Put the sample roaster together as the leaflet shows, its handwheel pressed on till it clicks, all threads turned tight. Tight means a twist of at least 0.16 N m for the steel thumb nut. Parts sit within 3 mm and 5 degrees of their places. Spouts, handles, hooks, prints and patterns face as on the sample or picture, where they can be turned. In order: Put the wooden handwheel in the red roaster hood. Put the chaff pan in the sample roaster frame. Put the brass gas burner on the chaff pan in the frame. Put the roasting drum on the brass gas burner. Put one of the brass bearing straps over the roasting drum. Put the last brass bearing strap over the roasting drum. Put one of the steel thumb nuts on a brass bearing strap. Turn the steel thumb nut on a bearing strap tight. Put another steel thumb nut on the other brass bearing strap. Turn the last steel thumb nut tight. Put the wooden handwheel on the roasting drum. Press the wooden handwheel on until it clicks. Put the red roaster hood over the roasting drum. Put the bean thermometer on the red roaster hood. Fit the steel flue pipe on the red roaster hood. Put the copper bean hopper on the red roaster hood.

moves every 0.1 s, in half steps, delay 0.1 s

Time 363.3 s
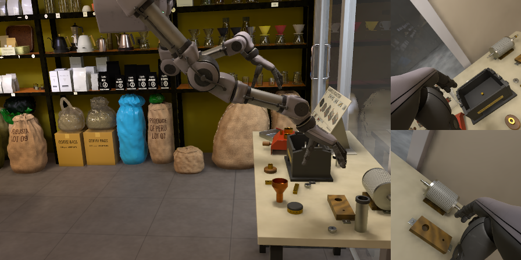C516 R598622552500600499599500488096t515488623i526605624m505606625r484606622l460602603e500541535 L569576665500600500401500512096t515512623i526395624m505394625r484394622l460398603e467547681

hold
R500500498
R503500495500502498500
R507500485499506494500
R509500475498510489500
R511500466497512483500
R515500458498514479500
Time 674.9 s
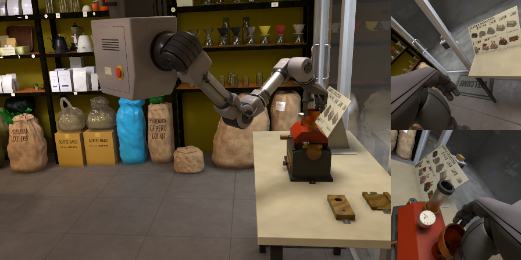C516 R612599637500600501579499561072t515503624i524590625m505590625r489540563l473537557e530586586 L476560739500600500421500438055t515488624i524418625m505418625r489460566l473462559e402570705

hold
Rr500500501
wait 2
R500480500t500497500i500504500m500503500
R501462498t500494500i501507500m500507500
R503448495t500491500i501510500m500510500
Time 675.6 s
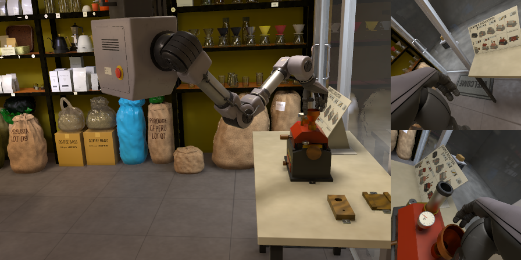C516 R612596637500600501579499561075t515502624i525592625m505592625r489540566l473538559e531586587 L475560739500600500421500438055t515488624i524418625m505418625r489460566l473462559e402570705

R507444483t500490499i501510500m500511500
R517452455t501491499i501508500m500510500
R531462426i500505499
R535472414
R532476419t500499500
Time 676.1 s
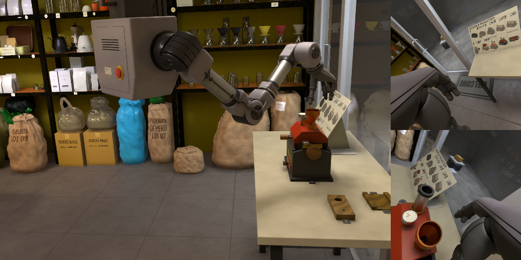C516 R617584625500600501579499561096t515488623i526605625m505606626r489540566l473538559e538582582 L476560739500600500421500438055t515488624i524418625m505418625r489460566l473462559e402570705

R524482438
R516486457
R507492479
hold
R500502500
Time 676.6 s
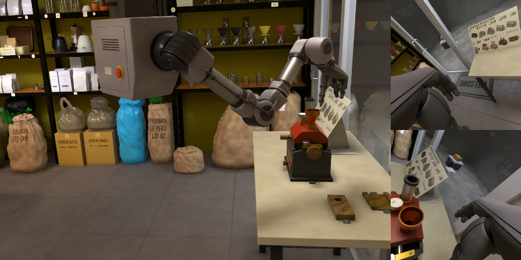C516 R622580612500600501579499561096t515488623i526606624m505606626r489540566l473538559e546581569 L476560739500600500421500438055t515488624i524418625m505418625r489460566l473462559e402570705

hold
R500500500
hold
hold
hold
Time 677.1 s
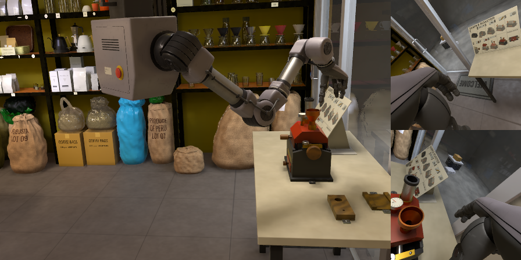C516 R622580612500600501579499561096t515488623i526606624m505606626r489540566l473538559e546581569 L476560739500600500421500438055t515488624i524418625m505418625r489460566l473462559e402570705

hold
hold
hold
hold
hold
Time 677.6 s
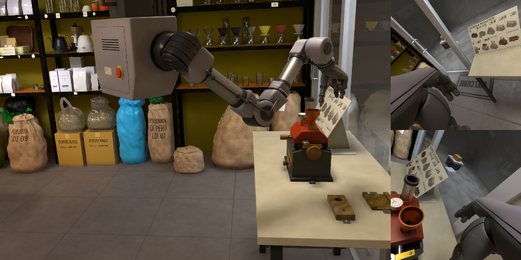C516 R622580612500600501579499561096t515488623i526606624m505606626r489540566l473538559e546581569 L476560739500600500421500438055t515488624i524418625m505418625r489460566l473462559e402570705

done
